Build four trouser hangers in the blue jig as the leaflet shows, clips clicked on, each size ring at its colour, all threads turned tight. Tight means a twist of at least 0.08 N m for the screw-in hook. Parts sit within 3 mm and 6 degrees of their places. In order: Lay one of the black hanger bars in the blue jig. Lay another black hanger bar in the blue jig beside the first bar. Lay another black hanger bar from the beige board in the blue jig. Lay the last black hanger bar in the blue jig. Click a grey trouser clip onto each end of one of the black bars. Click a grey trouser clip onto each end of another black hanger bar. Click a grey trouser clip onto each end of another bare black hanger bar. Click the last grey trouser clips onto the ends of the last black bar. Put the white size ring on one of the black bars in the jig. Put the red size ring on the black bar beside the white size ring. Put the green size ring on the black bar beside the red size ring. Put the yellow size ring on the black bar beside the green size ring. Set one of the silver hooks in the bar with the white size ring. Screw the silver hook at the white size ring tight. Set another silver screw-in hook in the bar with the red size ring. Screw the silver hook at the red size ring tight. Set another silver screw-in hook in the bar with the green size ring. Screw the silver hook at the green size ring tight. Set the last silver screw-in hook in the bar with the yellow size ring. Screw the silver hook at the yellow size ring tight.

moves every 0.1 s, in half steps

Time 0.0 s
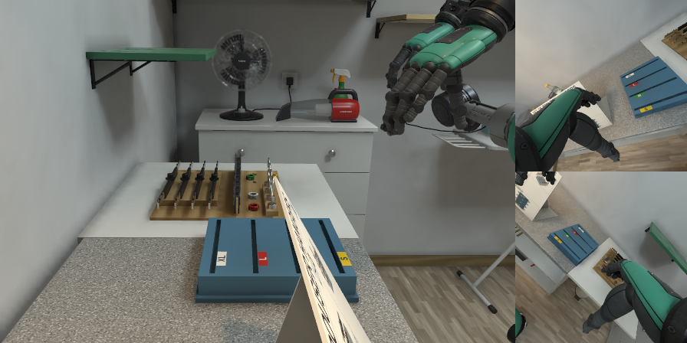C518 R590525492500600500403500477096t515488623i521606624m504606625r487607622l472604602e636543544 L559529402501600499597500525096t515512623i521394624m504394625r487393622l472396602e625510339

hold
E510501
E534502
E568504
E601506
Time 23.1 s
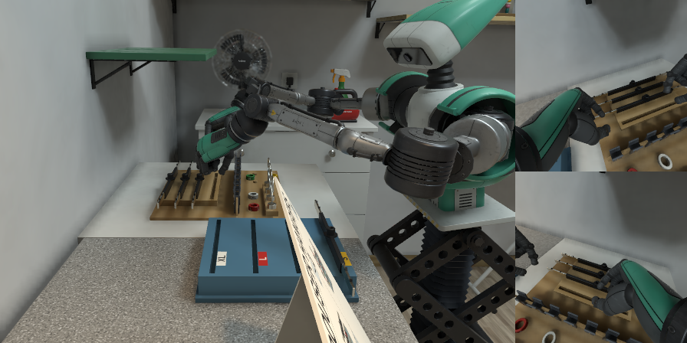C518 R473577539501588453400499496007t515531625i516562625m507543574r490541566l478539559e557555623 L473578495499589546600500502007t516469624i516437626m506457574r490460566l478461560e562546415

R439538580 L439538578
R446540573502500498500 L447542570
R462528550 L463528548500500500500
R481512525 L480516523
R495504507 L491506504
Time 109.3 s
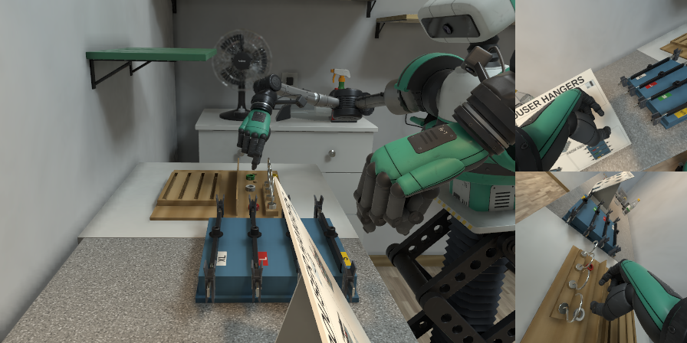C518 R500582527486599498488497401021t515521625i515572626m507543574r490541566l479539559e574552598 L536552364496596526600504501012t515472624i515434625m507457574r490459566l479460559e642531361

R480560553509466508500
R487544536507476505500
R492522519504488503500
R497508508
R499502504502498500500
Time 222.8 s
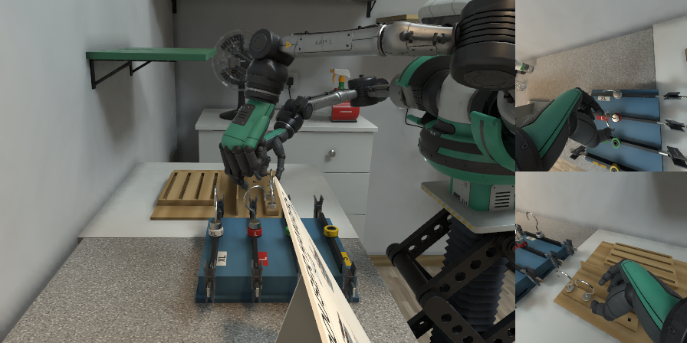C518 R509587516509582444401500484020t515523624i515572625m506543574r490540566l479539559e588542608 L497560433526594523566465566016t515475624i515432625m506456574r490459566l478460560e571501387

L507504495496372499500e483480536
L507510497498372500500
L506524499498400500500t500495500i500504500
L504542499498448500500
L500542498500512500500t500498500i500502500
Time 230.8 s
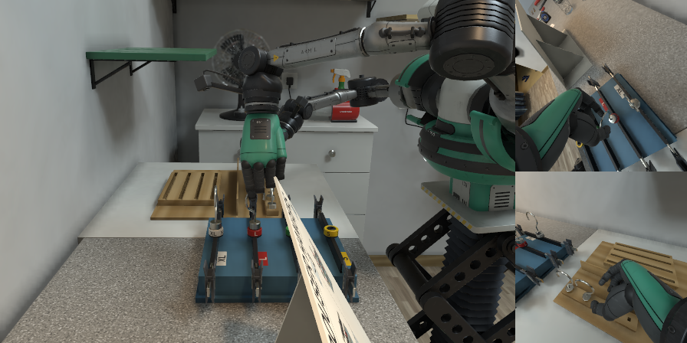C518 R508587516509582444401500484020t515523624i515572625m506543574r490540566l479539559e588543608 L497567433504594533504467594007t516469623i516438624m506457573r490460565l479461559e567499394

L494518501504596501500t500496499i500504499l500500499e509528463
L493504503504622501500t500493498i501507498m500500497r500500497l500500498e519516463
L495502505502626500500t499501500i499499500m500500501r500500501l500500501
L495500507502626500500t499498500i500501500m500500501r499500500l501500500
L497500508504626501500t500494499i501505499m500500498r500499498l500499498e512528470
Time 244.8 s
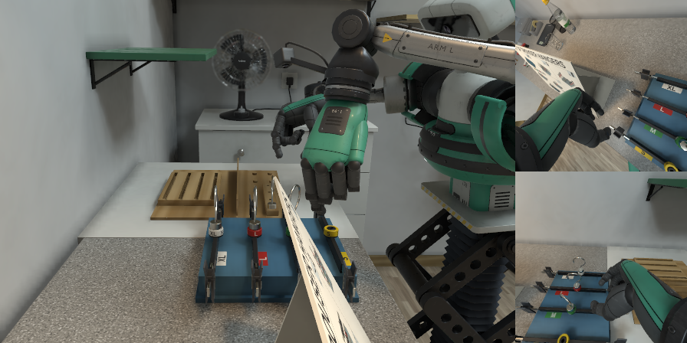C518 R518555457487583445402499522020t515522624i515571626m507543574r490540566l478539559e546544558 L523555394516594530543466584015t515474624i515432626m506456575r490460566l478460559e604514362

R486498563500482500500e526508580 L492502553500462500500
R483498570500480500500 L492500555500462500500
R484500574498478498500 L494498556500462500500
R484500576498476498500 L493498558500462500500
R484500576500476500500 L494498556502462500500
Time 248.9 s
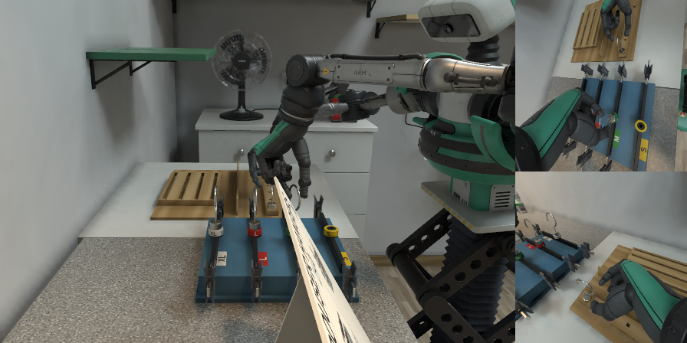C518 R508587502515582445404500474020t515522624i515571626m507543574r490540566l478539559e580554601 L516568435522594473560465428011t515472624i515436625m506456574r490460566l478461560e581512372

L508500503500628500500i500502500e477512512
L508500501500628500500t500493498i501507498m500500499r500500499l501500499e472510517
L510500500500628500500t501488497i502512497m500500497r500500497l501500497e472512517
L508498499500610500500t501488497i502511497e474508518
L502490500500528500500t501493498i501506498m500500497r500500497l501500497e490498508
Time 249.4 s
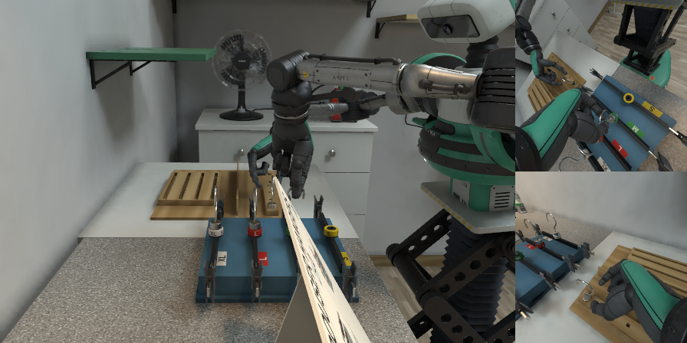C518 R508586502515582445404500474020t515522624i515571626m507543574r490540566l478539559e580554601 L517568435489594467470465411000t516462622i517447623m506456571r490460563l479461557e575515376

L496480501500436500500t500498500i500501500m500500498e514490492
L494474501500386500500t499503500i499496501m500500499l501500500e527482485
L492470499500374500500t499509502i499490502m500500502r500500502l500500502e529480485
L492472497502374500500t499513502i499487502m500501503l500500503e528476489
L492478497502372500500m500501503e526478491
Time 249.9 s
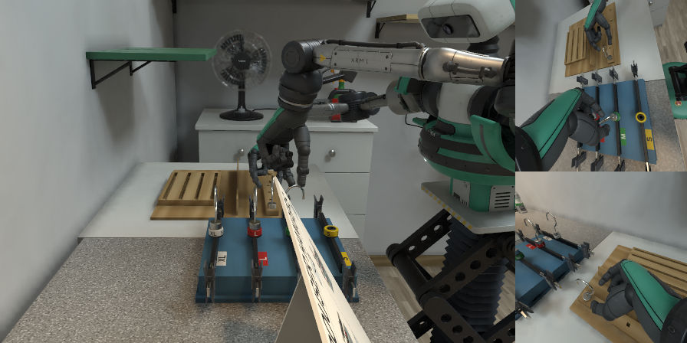C518 R508587502515582445404500474020t515522624i515571626m507543574r490540566l478539559e580554601 L516562435521594473558465426010t515471624i516435625m507457572r490460564l479461558e581511373

L495482495500372500500i499494501m500500502r500500502e521474496
L497488493500374500500l500500501e514474503
L499494492500374500500e509474506
L499498492500374500500e502472513
L499498494500372500500e494468519
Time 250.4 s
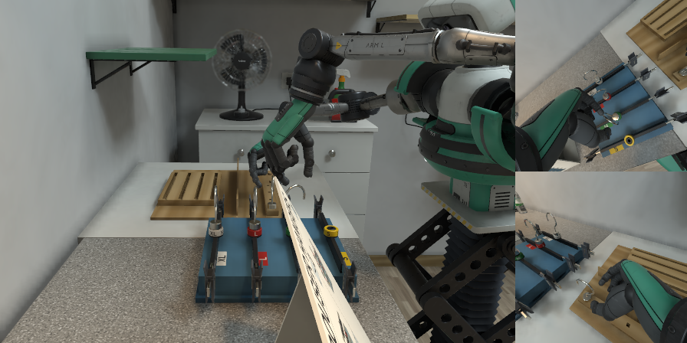C518 R508586502515582445404500474020t515522624i515571626m507543574r490540566l478539559e580554601 L516560434534594507592466520015t515475624i515432625m507457574r490460566l479461560e584504374

L503500494500372500500
L505500495500372500500
L505500495500374500500e482470533
L507508495500374500500
L507518497500382500500t500497500i500503500
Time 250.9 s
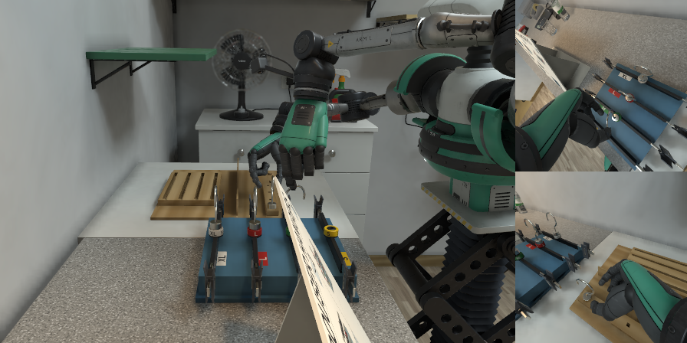C518 R508587502515582445404500474020t515522624i515571626m507543574r490540566l478539559e579554601 L516560433511594532532466588015t515475624i515432625m507457574r490460566l479461560e581497381

L504534499500422498500e478496520
L502544500500476498500t500492498i501507498m500500499r500500499l500499499
L498534500500544500500t499500500i500501500m500500501r500500501l500499500
L494518501500596500500t500496499i500505499m499500500r499500500l500500499e513520476
L493504503500622500500t500502501i499498501m500500501r500500501l500500501e520520471
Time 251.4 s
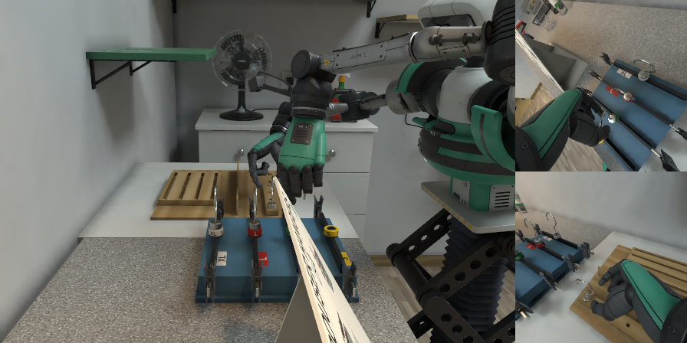C518 R508587502515582445404500474020t515522624i515571626m507543574r490540566l478539559e580554601 L516568433515594531540466585007t515470624i515437625m506457574r490460566l479461559e579499381

L495500505500626500500t500499500i500502500l500501500
L495498507500626502500t500493498i501506498m500500498r500499498l500500499
L497500508500626502500t500487496i502513496m500500497r500500497l501500497e519526473
L499500508500628502500m500500497e516522479
L501498508500628500500t500493498i501506498m500500497r500500497l501499497e510526481
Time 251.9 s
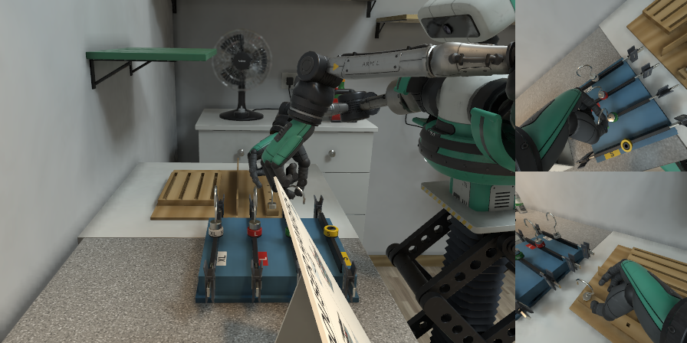C518 R508587502515582445404500474020t515522624i515571626m507543574r490540566l478539559e580554601 L516568434534594503593466512000t516460621i517447622m506457571r490460564l479461557e583506374

L501498506500626500500t500499500i500500501m500500497r500500497e503526486
L503498507500626500500t500502501i500498501m500500497r500500497l500500498
L505498507502628500500t499504502i499496502m500500497r500500497l500500498
L507500505502628500500m500500497r500499498e483518505
L508500503500626500500i499497501m500499498l500499499e480510510
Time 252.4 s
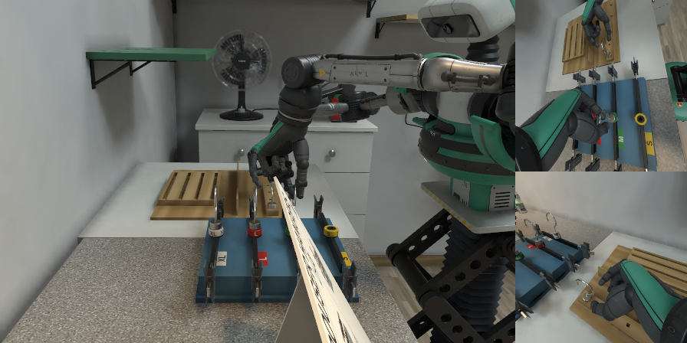C518 R508586502515582445404500474020t515522624i515571626m507543574r490540566l478539559e580554601 L516568435515594469542465416000t516464623i516443624m507457566r490459559l479460554e581512373

L508500501500626500500m500499501r499499501l500500501e473512515
L508500499500628500500t499503501i499496501m500500502e470516517
L508500499500620500500t499503501m500500503r500500502l500500502e472510519
L504500499500578500500t499503500m500501503r500500502l501500502
L502498500500532500500i500498500r500500502
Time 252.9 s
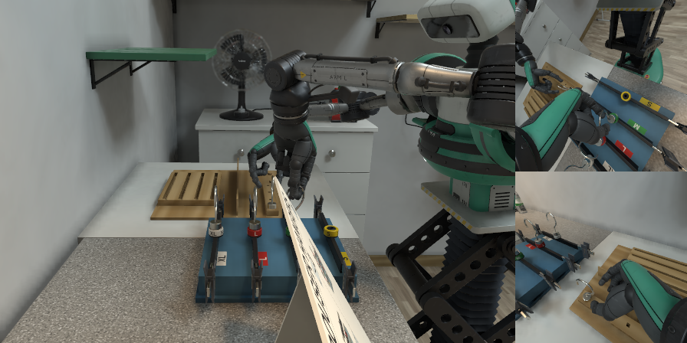C518 R508587502515582445404500474020t515522624i515571626m507543574r490540566l478539559e580554601 L517568435485594469460465415004t515467624i515439625m507457570r490459562l479460556e575514377

Lt500501500m500500502r500500502l501501502
hold
L500498500500490500500t500501500
L496492501500450500500m500500501r500500501
L491482502498404500500e521486488
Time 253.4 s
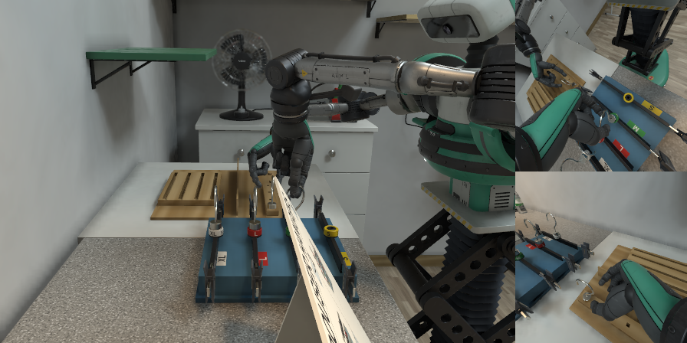C518 R508587502515582445404500474020t515522624i515571626m507543574r490540566l478539559e580554601 L516567435492594466480465408006t515469624i516438625m507456571r490459564l479461557e575514376

L492474501500378500500t500502500i500498500m499500501l500500501e529478485
L494470499500374502500t499504500i499496500m499500502r500500502e531476485
L494474497502372502500t499506501i499494501l500500502e531480485
L492476497502372502500m500500502e526474493
L493482495502372500500i500497500e521472498
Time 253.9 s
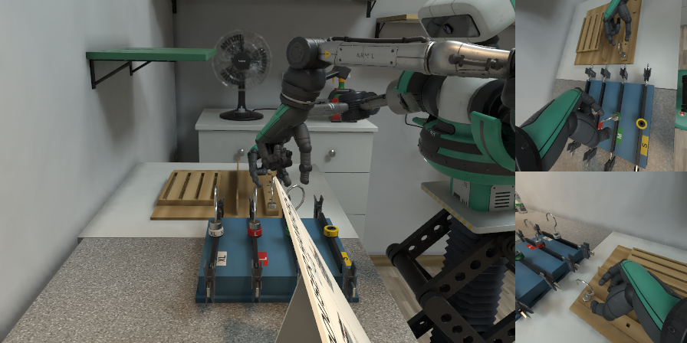C518 R508586502515582445404500474020t515522624i515571626m507543574r490540566l478539559e580554601 L516561434527594478574465442015t514474625i515432626m506456574r490459566l479461560e582508373

L497488495500374500500e513472505
L499494494500374500500e509472508
L499498492500374500500
L499498492500372502500e496468520
L503500492500372500500t501500500e489466526
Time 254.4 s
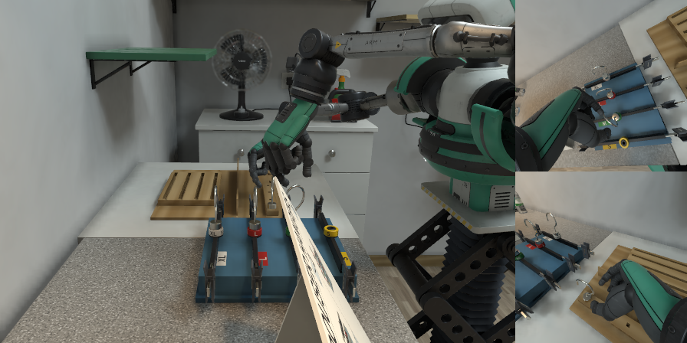C518 R508587502515582445404500474020t515522624i515571626m507543574r490540566l478539559e580554601 L516560434530594514585466541016t514475625i515432625m506456574r490459566l479461560e584501376

L505498495500372500500e486466530
L505500497500374500500
L507510497500374500500e477476536
L507518497500382500500t500496500i500502500e477480534
L505532497500422500500t500495500i500504500e480496521
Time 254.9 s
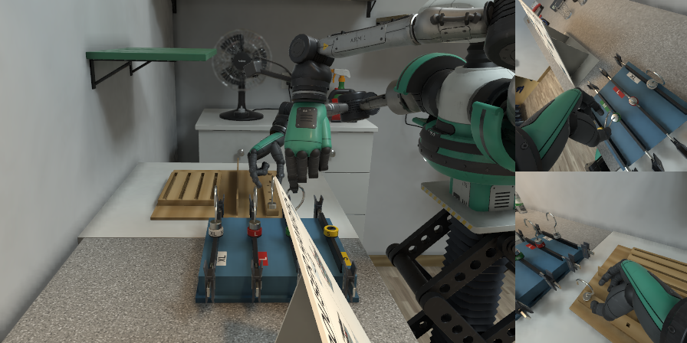C518 R508587502515582445404500474020t515522624i515571626m507543574r490540566l478539559e580554601 L516561434504594533513467593015t515474625i515432625m506456574r490459566l479461560e580495384

L502542498500476500500t500498500i500501500e482522499
L498536500500544500500t500494499i500505499m500500499r500500499l500500499e494536479
L494518501500596500500t500499500i500502500m500501500r500501500l501500500e507534471
L493504503500622500500t500496499i500503499m500500499l501500500e520526467
L493500505500626500500t501492498i501507498m500500498r500500498l500500498
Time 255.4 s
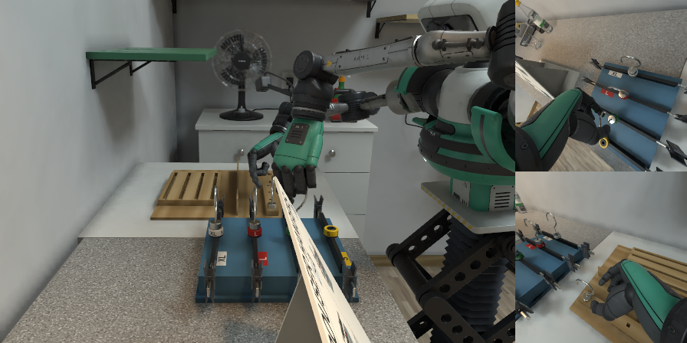C518 R508587502515582445404500474020t515522624i515571626m507543574r490540566l478539559e580554601 L516568434521594526558466575006t516468624i516437625m506457574r490460566l479461559e579501379

L495498507500626500500t499501500i499500500m500499500r500500501l499500500
L497498508500626500500t499502500i499497501m500500501r500500501l500500501e517526475
L499500506500628500500t499499499i500501500m500500501r500500501l500500501e514522480
L501500506500628500500t500492498i501507498m500500497r500500497l501500497
L502500509500626500500t499493498i501507498l501500497
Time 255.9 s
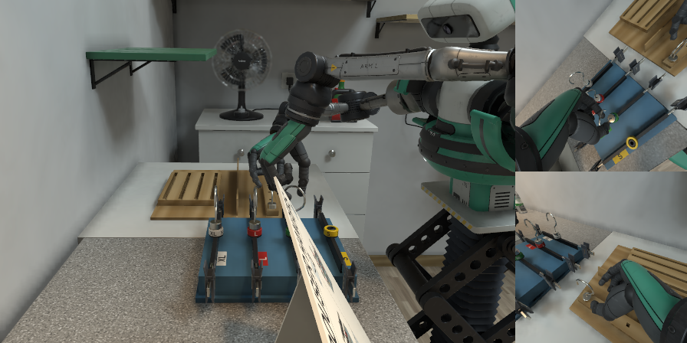C518 R508586502515582445404500474020t515522624i515571626m507543574r490540566l478539559e580554601 L516568434534594491592465481000t517463623i516441624m506456572r490460564l479461558e583507373

L503498507500626500500t499496499i500503499m500500497r500500497e495524493
L505498507500628500500t499501500i500499500m500500497r500500497l501500498
L507498505502628500500t500503501i500498501m500500497l500500498e485514505
L508500503500626498500t499504501i499497501m500500497r500499498l500499498
L508500501500626500500t499504501i499497501m500500499
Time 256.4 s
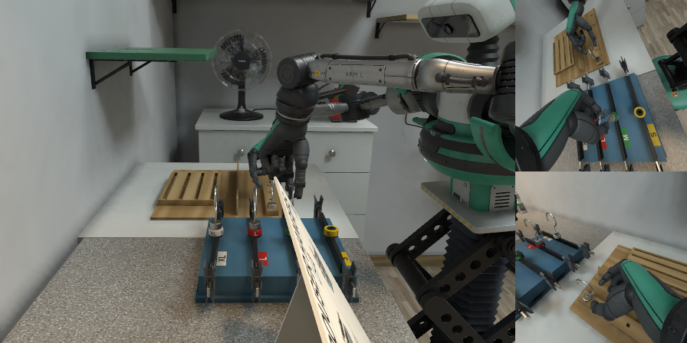C518 R508587502515582445404500474020t515522624i515571626m507543574r490540566l478539559e580554601 L516568435508593465523464409002t516465623i516440624m506456567r491460561l479460555e579512374

L508500501500628500500m500500501r499499500l500499500e470512519
L508498499500612498500i500498501m500500502r499500501l500500501e474504520
L502490500500528498500t500502501m500500503r500500502l500500502
L496482501500436500500i500499500
L492474499500384502500t500502500i500498500m500500502r500500502l500500502e530482483
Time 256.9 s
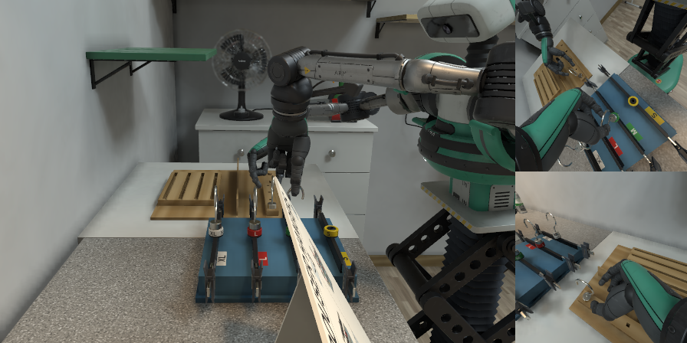C518 R508587502515582445404500474020t515522624i515571626m507543574r490540566l478539559e580554601 L516567435496594465490465407006t516468624i516438625m507456570r490459562l479460556e576514376

L494472499500374502500t499504500i499496500m500500502r500500502l500501502e531476485
L492472497502374502500t499506500i499495500m500500503r500500502l500501503e531474487
L492476497502374500500r500500502e526474493
L495482495502372500500t500503500m500500502r500500502e521476496
L497490493500372500500e514476503
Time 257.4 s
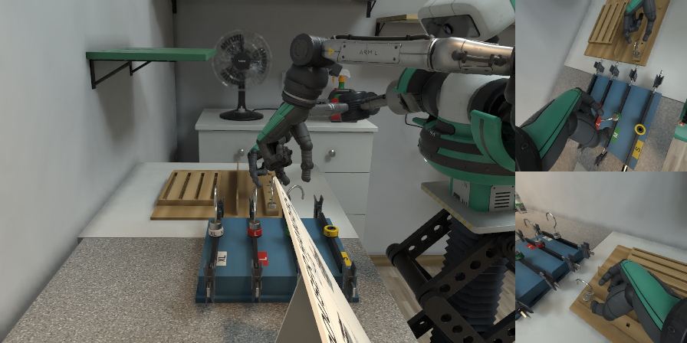C518 R508587502515582445404500474020t515522624i515571626m507543574r490540566l478539559e580554601 L516560434531594485585465459015t515474624i515432625m507456574r490460566l478461559e583507373

L497494493500374502500e509472508
L499496494500374502500
L501498492500372500500e494470519
L503500492502372500500e489468524
L503500492500374500500e487468528
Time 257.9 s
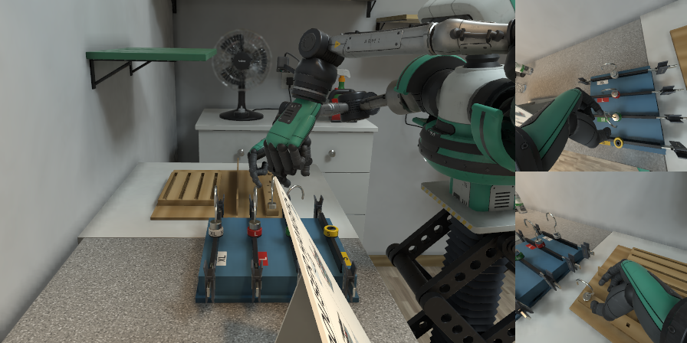C518 R508586502515582445404500474020t515522624i515571626m507543574r490540566l478539559e580554601 L516560434526594521574466559015t515474624i515432625m507456574r490460566l478461559e583500377

L507502495500374500500e482470533
L507508497500372500500
L506518499500380500500t500497500i500502500
L504534499500422500500t500498500i500501500e480496521
L502542498t501493499i501506499m500500499r500500499l501500499
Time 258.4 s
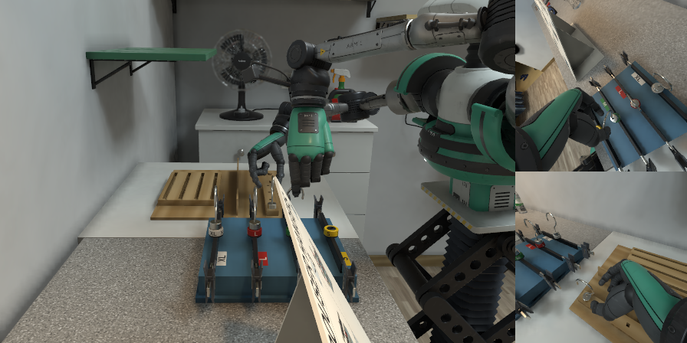C518 R508587502515582445404500474020t515522624i515571626m507543574r490540566l478539559e580554601 L516565433499594533500467594012t515472624i515433625m507456574r490460566l478461559e578496384

L502530498t500498500i500503500m499500500r500500501l501500500
Lt500496499i500503499r500500499
L500502500500500500500t500501501i500499501m500500501r500500501
Lt500499500i500501500
L500500502500508500500t501494499i501506499m500500498r500500498l500500498
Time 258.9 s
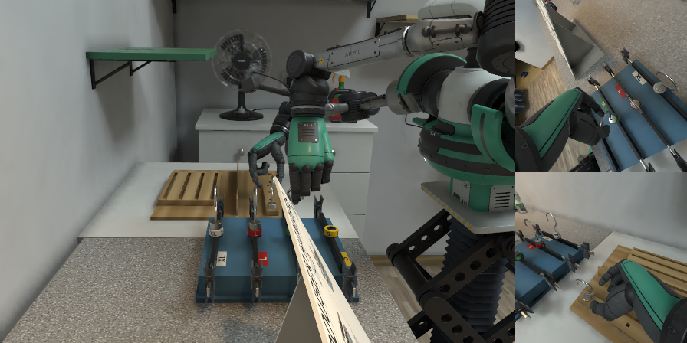C518 R508586502515582445404500474020t515522624i515571626m507543574r490540566l478539559e580554601 L516567433499594533500467594008t515469624i516436625m506457574r490460566l479461559e577497384

L496502501500550500500t500499500i500501500m499500500r499500500l500500501e504522480
L493504503500596500500t499502501i499498501m500500501l500500501
L493504503500622500500t499504501m500500501r500500501l500500501
L493500505500626500500
L495500507500626500500e519524473
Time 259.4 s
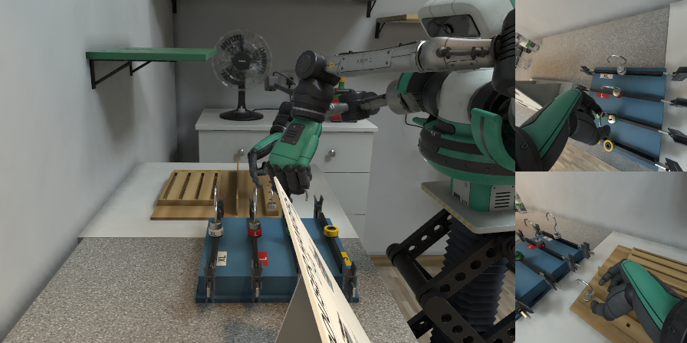C518 R508587502515582445404500474020t515522624i515571626m507543574r490540566l478539559e580554601 L516568434527594521573466560009t515470625i515436626m506457574r490460566l479461560e580504377

L497500508500626500500t499501500e519520477
L499498508500628500500
L501498508500628500500
L502500509500626502500
L505500507500626500500e495522495
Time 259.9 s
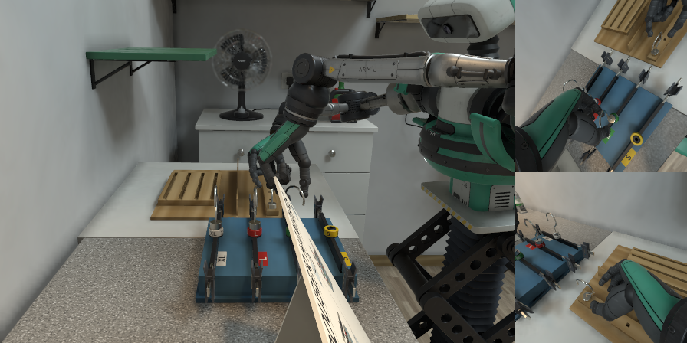C518 R508586502515582445404500474020t515522624i515571626m507543574r490540566l478539559e580554601 L516569435532594488589465471009t515471625i515436626m506457574r490460566l479461560e582510373

L505500507500626500500
L505500505500628500500i500501499e482514507
L508500503500628498500
L510498502500628498500
L510500500500626500500t499499499e472508519
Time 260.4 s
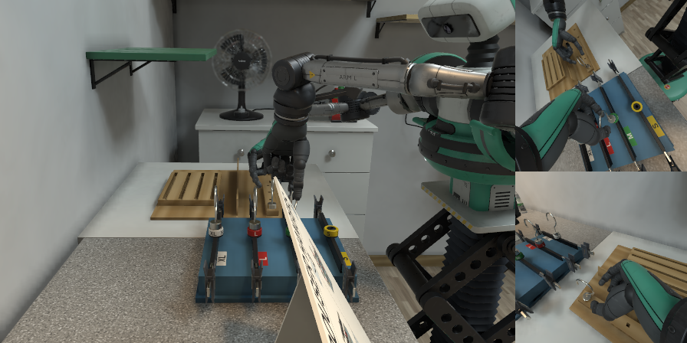C518 R508587502515582445404500474020t515522624i515571626m507543574r490540566l478539559e580554601 L516569435501594465502465406009t515471625i515437625m506457574r490460566l479461560e577514375

L506498499500610500500
L502490500500528500500
L496482501500438500500t499499499
L492474499500384500500t500501500i500498500e527482485
L492472499502374500500t501503501i500496501e531474485
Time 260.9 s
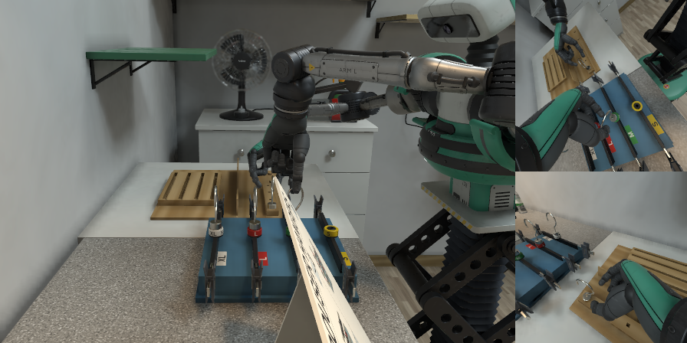C518 R508587502515582445404500474020t515522624i515571626m507543574r490540566l478539559e580554601 L516566435504594465510465407008t514470623i515437625m506457574r490460566l479461560e577513375

L492472497502374502500t501505501i500495501e531474487
L492476497502374502500e526474493
L495482495502372500500e521476496
L497488493500372500500e514474503
L499494494500372500500e507474507
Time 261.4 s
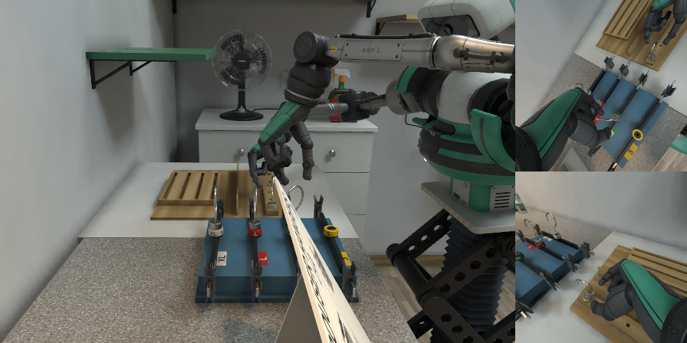C518 R508587502515582445404500474020t515522624i515571626m507543574r490540566l478539559e580554601 L516560434533594491592466479015t515475624i515432626m506457574r490460566l479461560e584507373

L499498494500374500500
L501498492500374500500e494470519
L503500492500374500500e489468524
L503498494500372502500e487468528
L505500495500372502500
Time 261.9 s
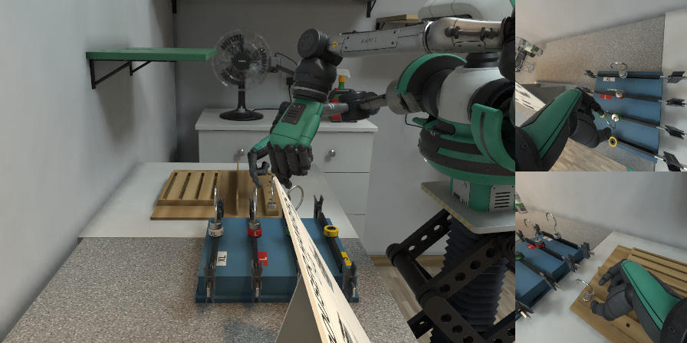C518 R508587502515582445404500474020t515522624i515571626m507543574r490540566l478539559e580554601 L516560434521594526559467573015t515475624i515432626m506457574r490460566l479461560e582500378

L507508497500374500500e477476534
L507518497500382500500t500496500i500504500e476482532
L504532499500422500500t500496499i500505499e480494521
L502544498500476500500t501491498i501509498m500500498r500500498l500500498e487508506
L498536500500544498500t500499500i500502500m500500501r500501500l501500500e500516488
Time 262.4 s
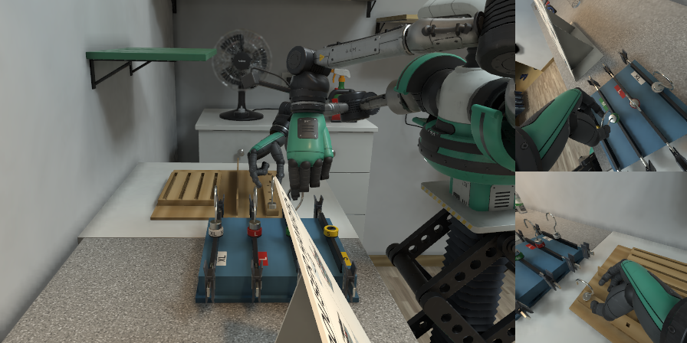C518 R508587502515582445404500474020t515522624i515571626m507543574r490540566l478539559e580554601 L516567434501594533505467594006t516468623i516439625m506457573r490460565l479461559e577497384

L494518501500596498500t500496499i500505499m500500499r500500499l500500499e513520474
L493504505500622500500t499503501i499497501m500500501r500500501l500500501e520524467
L495500505500626500500t499501501
L495500507500626500500t499502501e522526468
L495498507500628500500i500498500e519524473
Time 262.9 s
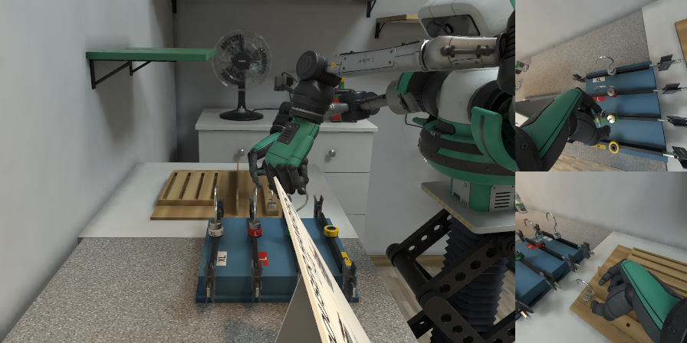C518 R508586502515582445404500474020t515522624i515571626m507543574r490540566l478539559e580554601 L516569434531594514584466542009t516470624i515436626m506457574r490460566l478461559e581503377

L499500508500628502500e514524478
L501500508500626500500
L502498509500626500500
L505500507500626500500t499500500
L505500505500628500500e492520497
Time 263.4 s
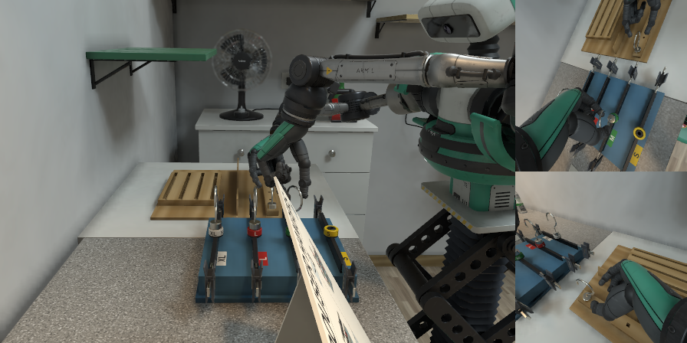C518 R508587502515582445404500474020t515522624i515571626m507543574r490540566l478539559e580554601 L516569435527594478575465443009t515471624i515436625m506457574r490460566l478461559e582510373

L505500505500628500500i499500500
L508498503500628500500t499500500
L510500502500626500500e475514514
L508500499500626500500t499500500e472508519
L508500499500620498500e469506523
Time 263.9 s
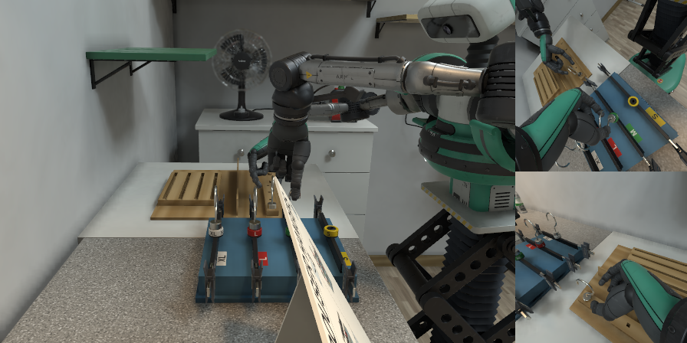C518 R508587502515582445404500474020t515522624i515571626m507543574r490540566l478539559e579554601 L516569435496594465492465407010t515471625i515436625m506457574r490460566l478461559e577513376

L504500499500578498500
L502500500500532500500t499499500
hold
hold
L496490499500450500500i500501500
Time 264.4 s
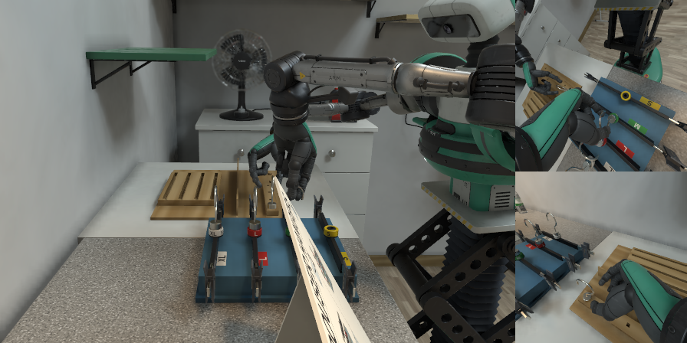C518 R508587502515582445404500474020t515522624i515571626m507543574r490540566l478539559e580554601 L517569435486594468462465414010t515471625i515436625m506457574r490460566l478461559e574514377

L494480501500400500500t499501499i500498500e523486486
L492472499500374500500t500504500i500496500e532476483
L494470499500374502500e531476485
L494472497500374502500t501503500e528476489
L494476497502374502500e526476493
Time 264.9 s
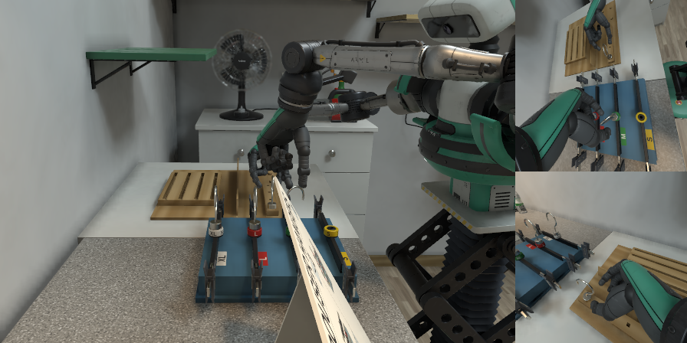C518 R508587502515582445404500474020t515522624i515571626m507543574r490540566l478539559e580554601 L516562435521594472558465427015t515474624i515432625m506457574r490460566l478461559e581509374

L495482495502372502500e521474498
L497488493502372500500e514474503
L497494493502374500500e506472509
L499498494500374500500
L501500492500372500500e494470521
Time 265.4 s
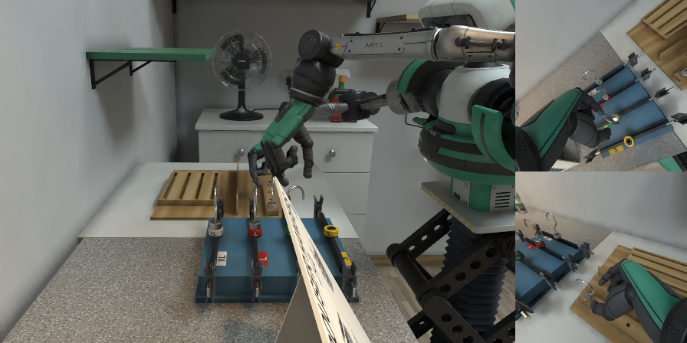C518 R508587502515582445404500474020t515522624i515571626m507543574r490540566l478539559e580554601 L516560434533594507592466521015t515475624i515432625m506457574r490460566l478461559e584503375

L503498492500372502500e491466527
L505498495500374502500e486466530
L507500495500374500500
L507508495500372500500e477476534
L507520497500380500500t500497500i500503500e478482532
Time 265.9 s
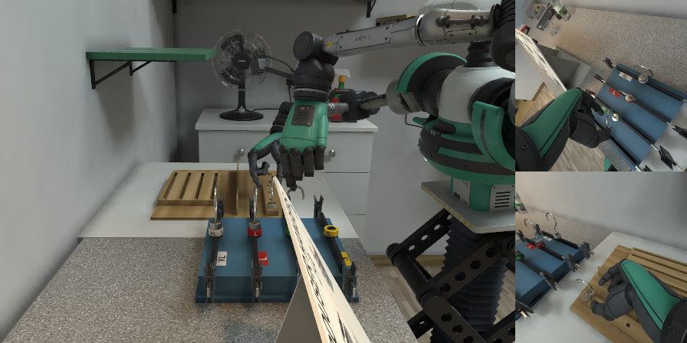C518 R508587502515582445404500474020t515522624i515571626m507543574r490540566l478539559e580554601 L516561434507594532522467592015t515475624i515432625m506457574r490460566l478461559e581496382

L504534499500424500500
L500542500500478500500t501492499i501507499m500500498r500500499l500500499e484520499
L496534499500544500500t500499500i500501500m500500501r500500501l501500500e494536479
L494518501500594500500t500495499i500505499m500500499r500500499e510534467
L493504503500622500500t499501500i499499500m500500501r500500501l500500501e520526467
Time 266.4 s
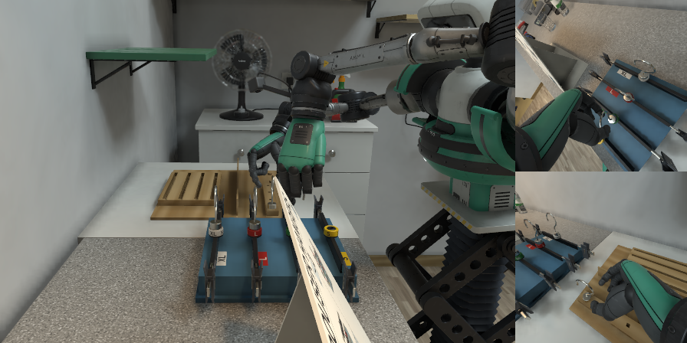C518 R508586502515582445404500474020t515522624i515571626m507543574r490540566l478539559e580554601 L516568434510594531530467589008t515470624i516437625m506457574r490460566l479461559e578500381

L495500505500626500500t500497499i500503499r500500499l500500499
L495498507500626500500t500492498i501508498m500500498r500500498l500500498e520528469
L497500508498626500500t501488497i502512497m500500497r500500497e517524475
L499500508498628500500m500500497r500500497l501500497e512524480
L501500508500628500500t500496499i501504499m500500497r500500497e507524485
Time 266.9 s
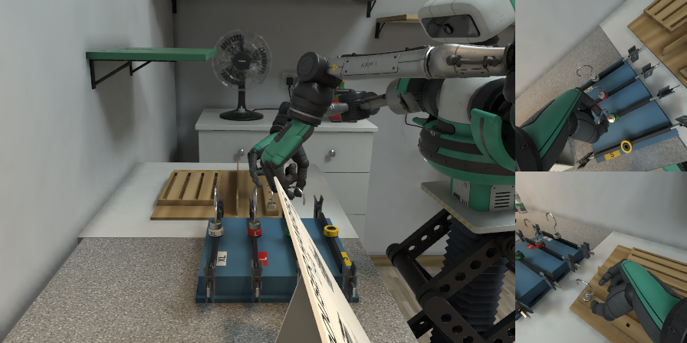C518 R508587502515582445404500474020t515522624i515571626m507543574r490540566l478539559e580554601 L516569434534594499594466502000t517460622i517447623m506457571r490460563l479461557e582506374

L503498507500628500500t499501501i500499501m500500497r500500497l501499498
L503498507500626500500t499502501i500498501m500500497r500500497l500500498
L505500507500626500500t499503501i499498501m500500497l500499498
L505500505500626498500t499502501i499498501m500499498r500499499e483518505
L508500503500628498500t499502501i499498501m500499500l500499500
